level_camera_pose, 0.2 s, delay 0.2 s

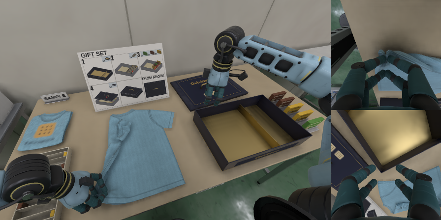R 187 373 426, 0 100 0, -22 0 -98, 41, tips 19 -29 131, 19 29 131, -19 29 131, -19 -28 131. L -210 504 112, 28 96 8, -29 1 96, 0, tips 18 9 129, 19 -6 128, -19 -5 128, -19 4 127. Base. Head -17 46. Camera 554, 0 72 69, 100 0 0
R547593357500600500478500402041t500500500i500500500m500500500r500500500 L447626278528596508471501596000t500500500i500500500m500500500r500500500 B500500500 E500500

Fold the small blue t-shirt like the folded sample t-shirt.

L448629278512599503471501596000t500476485i500534473m500533475r500468475
